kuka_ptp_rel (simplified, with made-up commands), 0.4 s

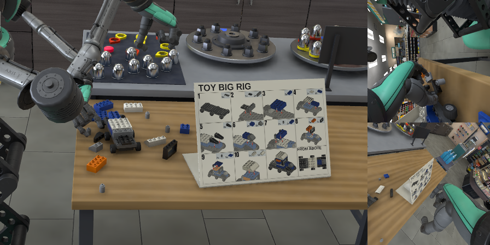R joints 79 39 -42 108 63 -101 35, 500 -131 416, 0 0 -100, 96 29 0, 36, tips 15 12 112, 15 82 114, 6 43 74, -10 40 66, -21 39 59. L joints 10 70 -45 115 114 -38 -140, 339 151 33, 56 -40 -72, 58 81 -1, 38, tips 15 -11 124, 15 -83 126, 6 -44 74, -10 -40 66, -21 -39 60. Torso joints 303. Base. Camera 344 -1588 969, 14 88 -46, 99 -12 8

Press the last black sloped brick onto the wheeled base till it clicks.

R: GRIP(36.7)
L: PTP_REL {A1 2.36, A2 -5.05, A3 -1.74, A4 -4.13, A5 -3.81, A6 -1.20, A7 1.18}
L: GRIP(37.7)
